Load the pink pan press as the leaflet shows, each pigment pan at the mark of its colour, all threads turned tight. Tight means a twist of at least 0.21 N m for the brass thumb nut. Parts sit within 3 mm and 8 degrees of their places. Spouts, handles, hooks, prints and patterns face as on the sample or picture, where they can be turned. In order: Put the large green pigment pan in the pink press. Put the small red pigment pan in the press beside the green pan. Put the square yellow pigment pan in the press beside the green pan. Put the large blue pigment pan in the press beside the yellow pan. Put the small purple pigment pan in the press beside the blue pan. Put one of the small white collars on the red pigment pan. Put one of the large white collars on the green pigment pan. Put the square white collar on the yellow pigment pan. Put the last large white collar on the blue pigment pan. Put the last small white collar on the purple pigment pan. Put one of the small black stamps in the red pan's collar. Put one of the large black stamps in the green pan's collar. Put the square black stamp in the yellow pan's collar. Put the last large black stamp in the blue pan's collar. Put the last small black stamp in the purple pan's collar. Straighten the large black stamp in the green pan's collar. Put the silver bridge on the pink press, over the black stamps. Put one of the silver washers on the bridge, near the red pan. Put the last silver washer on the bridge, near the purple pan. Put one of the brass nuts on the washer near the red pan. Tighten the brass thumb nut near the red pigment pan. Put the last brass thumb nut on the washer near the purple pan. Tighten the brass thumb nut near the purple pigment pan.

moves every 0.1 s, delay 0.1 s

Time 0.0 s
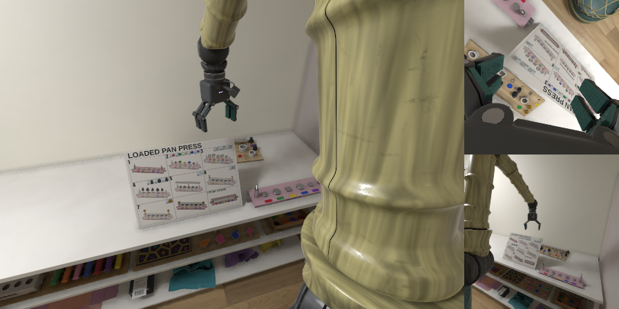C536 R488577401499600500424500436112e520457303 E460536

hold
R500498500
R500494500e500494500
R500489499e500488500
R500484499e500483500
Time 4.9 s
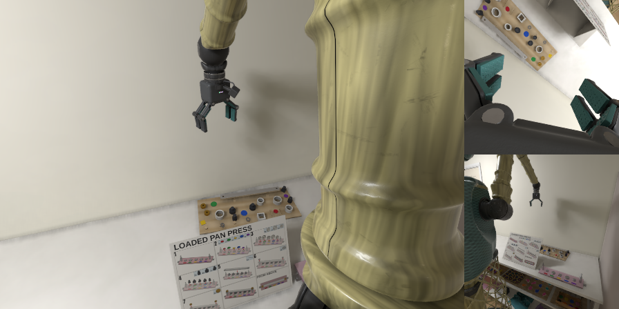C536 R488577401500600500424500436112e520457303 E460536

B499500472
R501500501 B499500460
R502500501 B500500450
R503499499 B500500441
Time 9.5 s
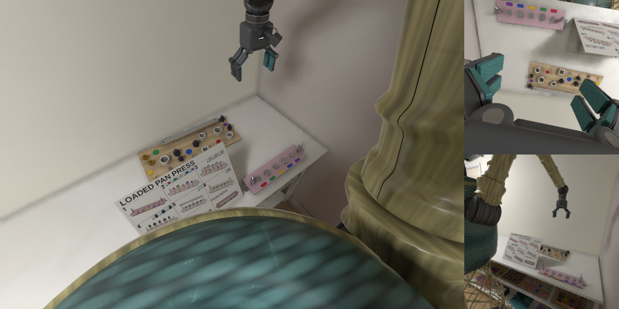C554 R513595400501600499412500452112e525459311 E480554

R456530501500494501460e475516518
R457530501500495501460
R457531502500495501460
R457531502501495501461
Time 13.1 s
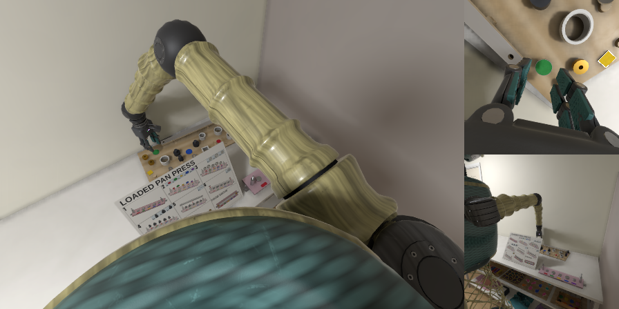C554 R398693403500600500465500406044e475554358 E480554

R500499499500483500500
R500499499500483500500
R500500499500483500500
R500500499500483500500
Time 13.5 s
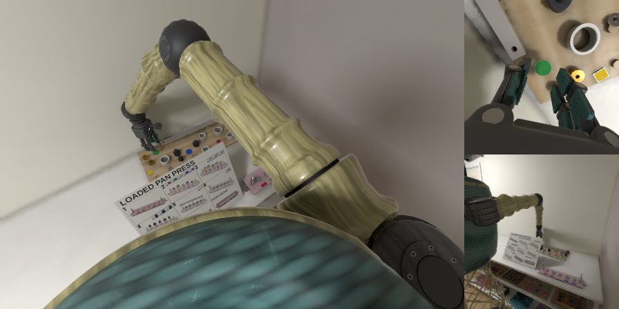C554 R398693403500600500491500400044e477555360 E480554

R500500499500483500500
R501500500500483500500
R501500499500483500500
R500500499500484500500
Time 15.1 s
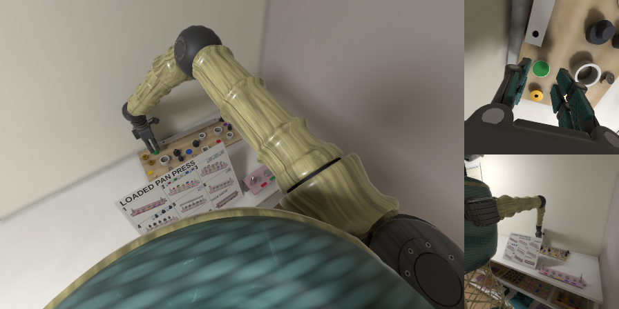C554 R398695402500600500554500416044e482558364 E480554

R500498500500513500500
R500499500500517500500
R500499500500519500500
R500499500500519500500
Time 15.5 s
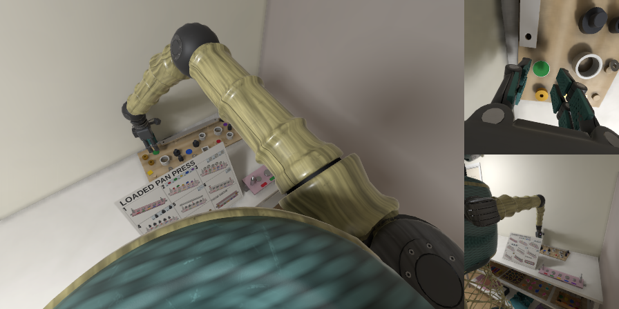C554 R399694402500600500533500406044e480557362 E480554

R499500499500519500500
R500500500500519500500e495499497
R500499500500519500500
R500499500500519500500
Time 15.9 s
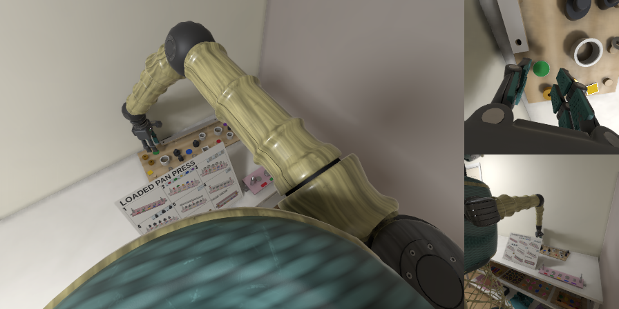C554 R398694402500600500504500400044e478555361 E480554

R500500499500518500500
R500500499500518500500
R500500500500519500500
R500501500500519499500
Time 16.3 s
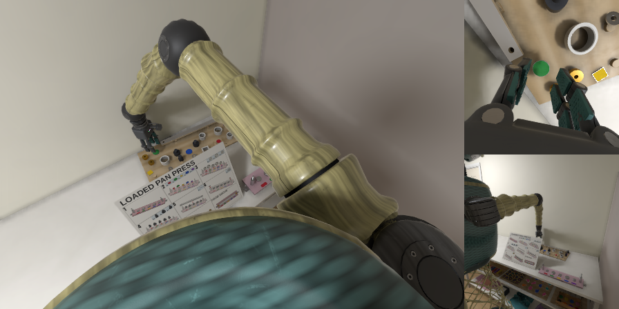C554 R398694402500600500475500403044e475554359 E480554

R500501500500518500500
R500501500500517500500
R500501500500514500500
R500502499500510500500
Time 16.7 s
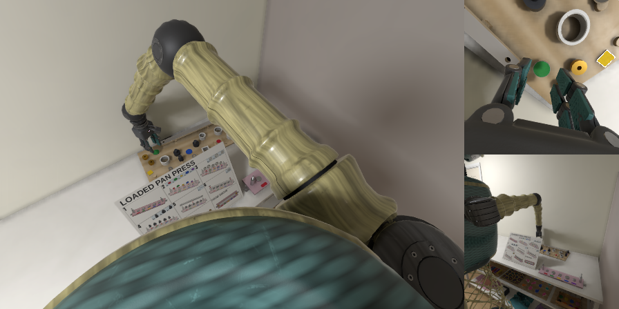C554 R398694402500600500452500413044e473554356 E480554

R500501500500505500500
hold
hold
hold
Re505503505
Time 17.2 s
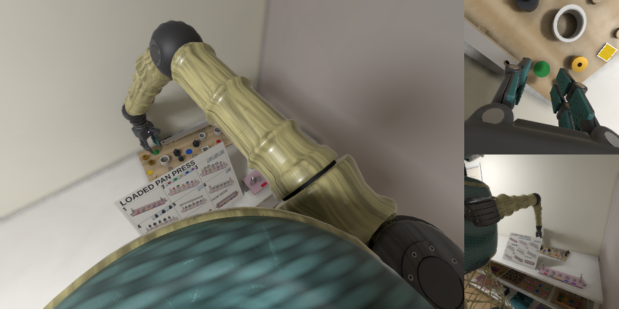C554 R398695402500600500448500415044e472554356 E480554

Re513507512
Re519510516
Re521512517
R500500500e521513516
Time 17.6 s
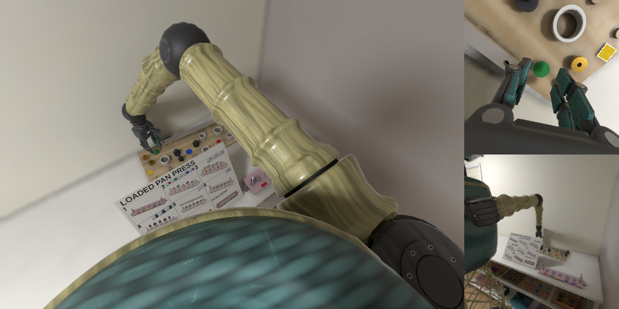C554 R398695402500600500448500415044e479557362 E480554

Re521516516
Re521517515
R500500501501501500500e522518514
Re522519513
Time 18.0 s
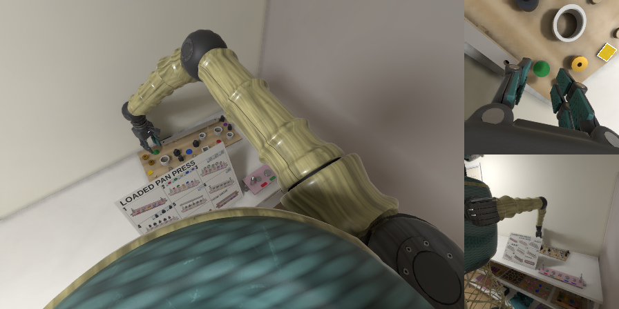C554 R398695402500600500448500415044e488565369 E480554

Re520522512
Re519521510
hold
hold
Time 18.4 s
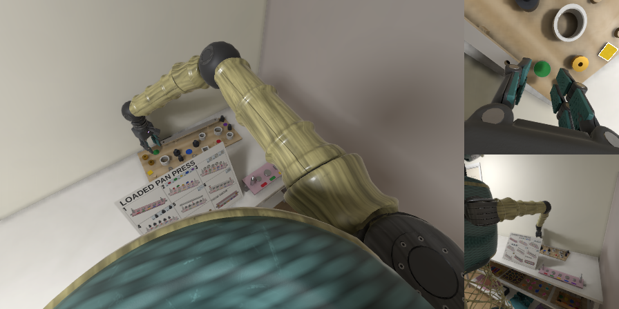C554 R398694402500600500447500415044e495572372 E480554

R500499500
hold
hold
R500504500
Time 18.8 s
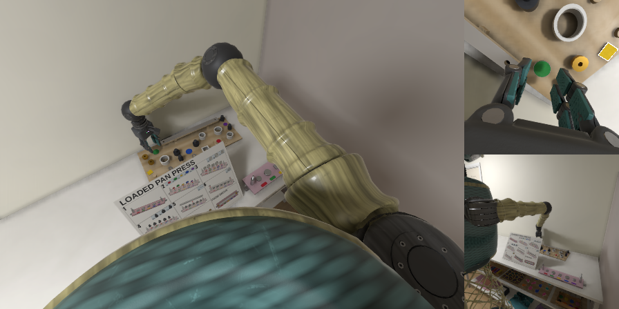C554 R398694402500600500447500415044e495572373 E480554

R500509499
R500514499
R500517500e500515499
R500517500
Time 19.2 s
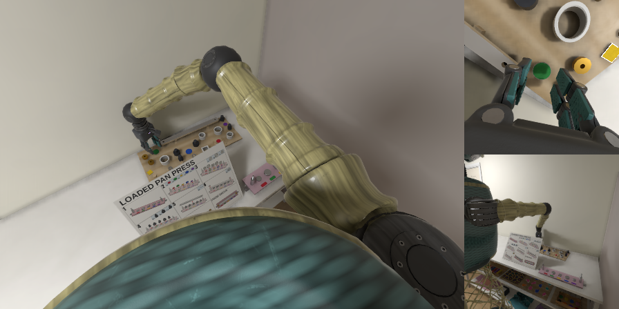C554 R398699402500600500447500415044e495576372 E480554

R501516500500500501500
R500512499
R500506500500500500500
R500502500
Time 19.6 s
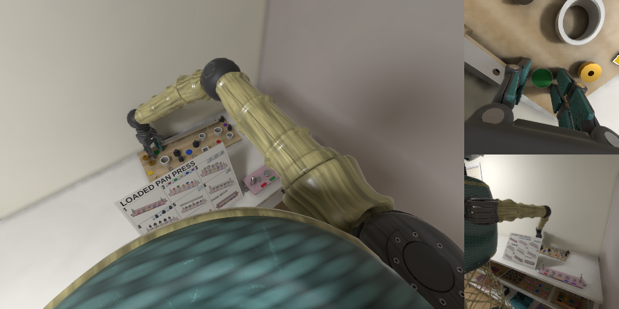C554 R398706402500600500447500415044e494582371 E480554

hold
R500501500500500500485
hold
hold
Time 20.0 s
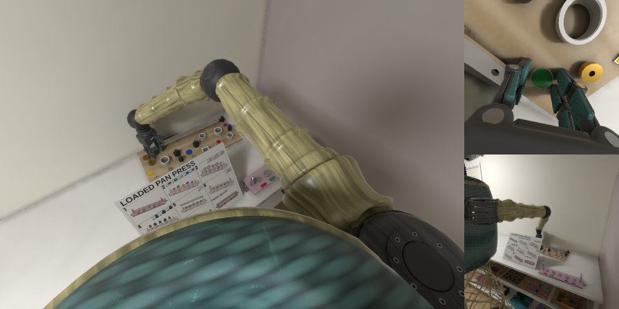C554 R398706402500600499447499415035e494582372 E480554

hold
hold
R500501500501500500493
R500501500501500500504
hold
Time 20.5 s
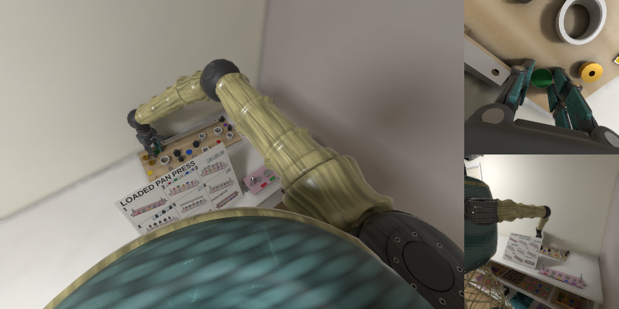C554 R398706402500600500447500415033e494581372 E480554

R500501500500500500500
hold
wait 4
R500490500
R501479500500499500500
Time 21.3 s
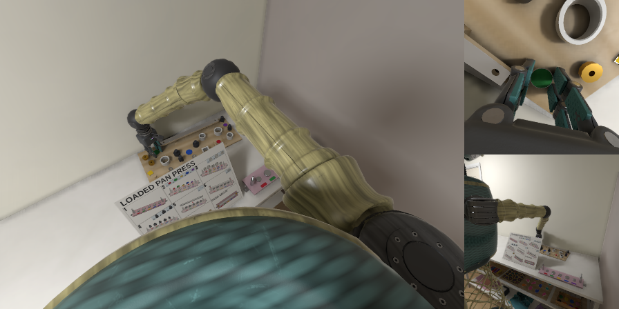C554 R398705402500600500447500415033e494580372 E480554

R509470499500496500500e515475508
R520471497500493500500e523473511
R535476498500491500500e533472514
R547484497499489499500e542472514
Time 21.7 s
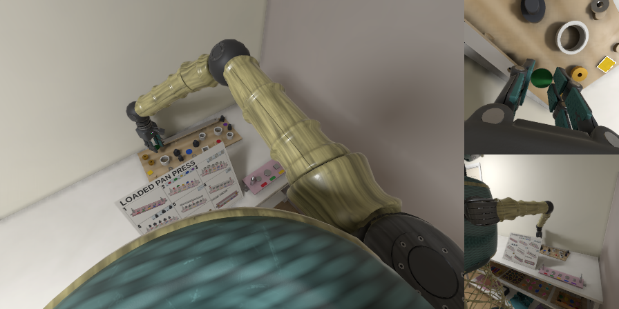C554 R407693402500600501456501410033e504567376 E480554

R554491496499488500500e545476514
R555497496499488500500e546482512
R556500496499488499500e546486510
R556501496499487499500e545487508
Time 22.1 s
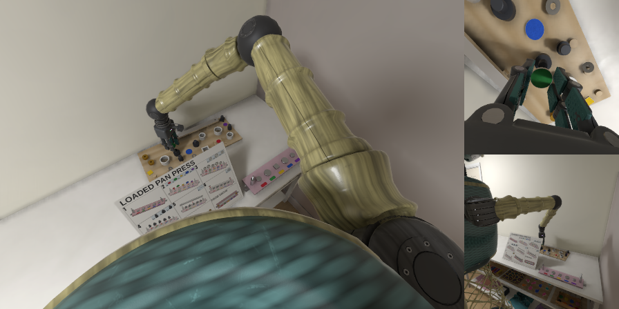C554 R431690400499600500472500404033e524558381 E480554

R556501496500487499500e545488506
R554500495500488500500e546491505
R555501495499488499500e546491503
R555501495499488499500e545492501
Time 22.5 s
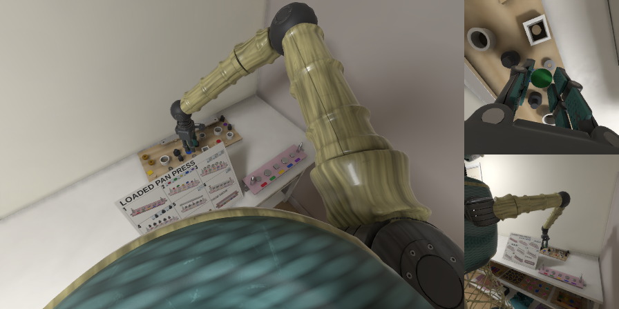C554 R455691398500600500491500400033e544553384 E480554

R555501495500488499500e545491499
R554501494500488500500e545491497
R554501493500488500500e546491495
R553501492499488499500e544494494
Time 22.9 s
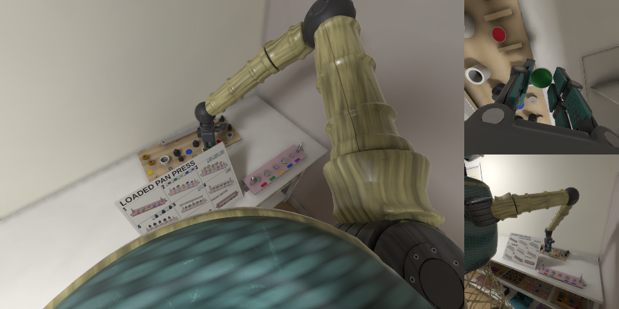C554 R479691396499600500510501400033e565549382 E480554

R554501490499488499500e544493492
R553502486500488499500e545492490
R551502481500488500500e542495489
R550501478500488499500e540494488
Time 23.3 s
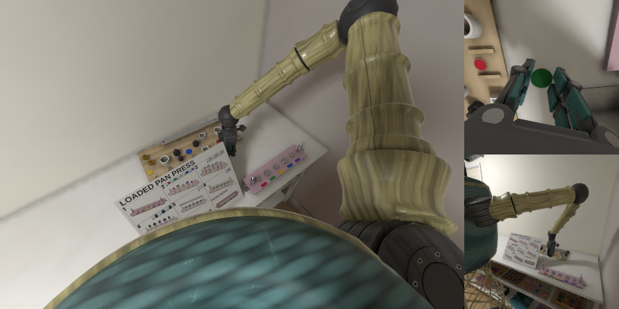C554 R503692390499600500528500404033e585546378 E480554

R549502477500488499500e541494486
R549502476500488499500e542495484
R549502476499488499500e542496482
R548502476499489499500
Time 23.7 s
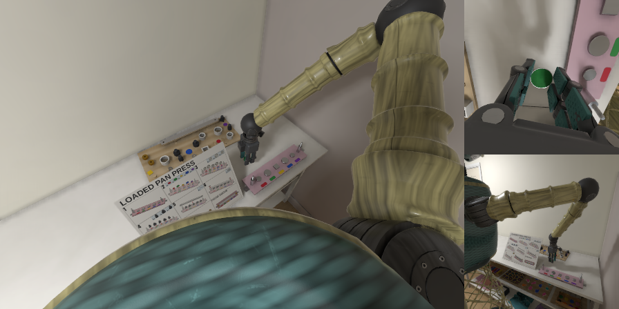C554 R525693380500600500545500411033e603544371 E480554

R548506476500489499500
R543509478500489500500e536503481
R530513483500491500500
R517515491500494499500
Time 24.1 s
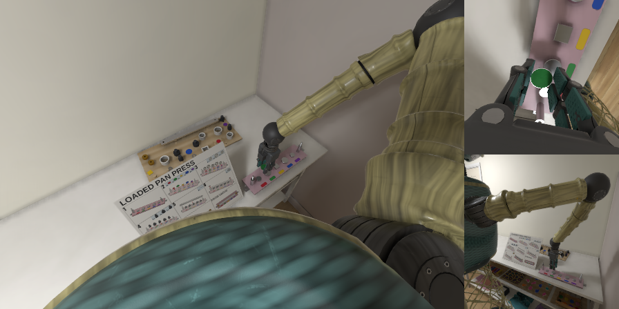C554 R543697371499600500559501419033e618545364 E480554

R506509497
R501503499
hold
hold
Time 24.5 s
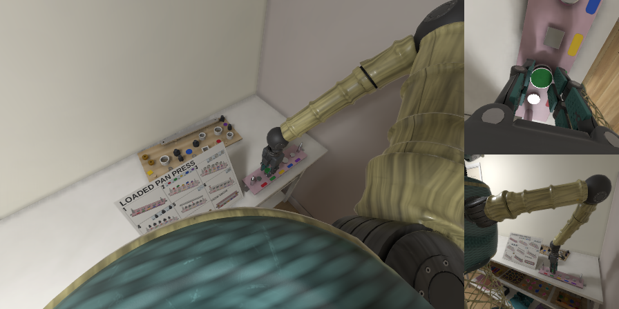C554 R545699370500600500561500421033e618546364 E480554

hold
hold
hold
R499499500
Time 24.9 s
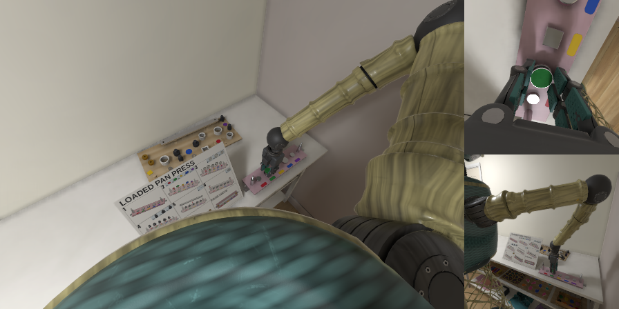C554 R545699370500600500561500420033e618546364 E480554

hold
hold
R499500500
hold
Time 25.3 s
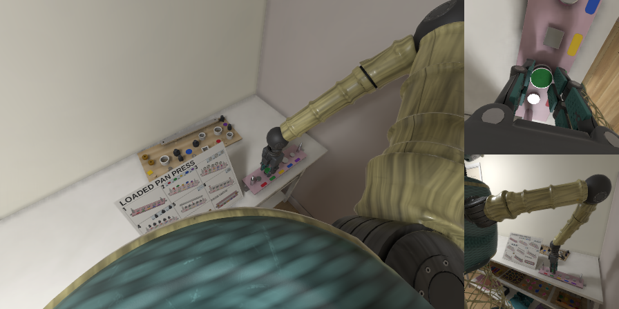C554 R545699370500600500561500420033e618546364 E480554

hold
R500502500
R500504500
R500505500
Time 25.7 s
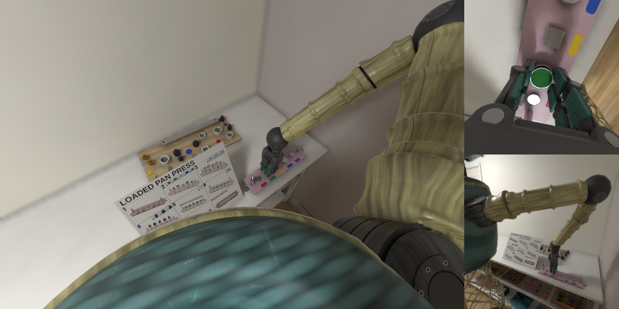C554 R545700370500600500561500420033e618547364 E480554

R500505500
R500505500
R499503500
R499501500
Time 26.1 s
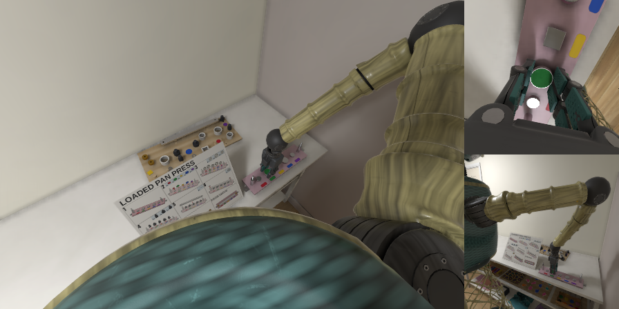C554 R545702370500600500561500420033e617548365 E480554

hold
hold
R500501500500500500510
hold
hold
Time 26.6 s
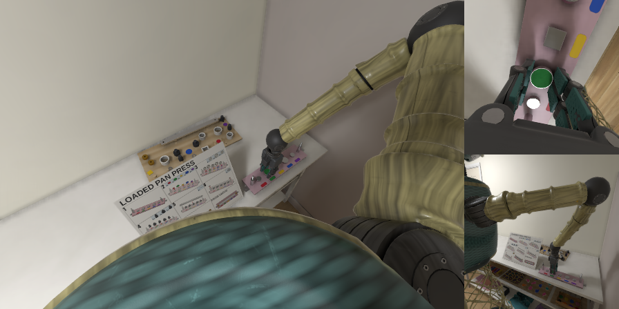C554 R545703370500600500561500420043e617548365 E480554

hold
R497495501
R494488504e501494498
R486485512
